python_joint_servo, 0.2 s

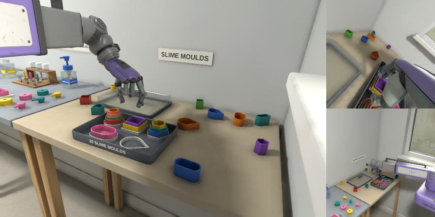R joints -15 88 104 -36 -93 99, 646 46 82, 2 1 -100, 11 -99 -1, 49, tips 15 16 122, 24 80 123, 6 80 123, -8 30 76, -18 32 68. Torso joints 602. Base. Camera 183 -323 293, 82 44 -37, 49 -87 3
arm.servo_j([-0.264, 1.539, 0.104, -0.633, -1.618, 1.731])
arm.gripper.move(0.049)
arm.move_thumb(0.015, 0.016, 0.122)
arm.move_index(0.024, 0.080, 0.123)
arm.move_middle(0.006, 0.080, 0.123)
arm.move_ring(-0.008, 0.030, 0.076)
arm.move_little(-0.018, 0.032, 0.068)
torso.move(0.602)
base.move(0.000, 0.000, 0.000)

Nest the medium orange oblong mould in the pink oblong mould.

arm.servo_j([-0.160, 1.540, 0.131, -0.647, -1.560, 1.644])
arm.move_middle(0.006, 0.079, 0.123)
arm.move_ring(-0.008, 0.031, 0.077)
arm.move_little(-0.018, 0.032, 0.070)
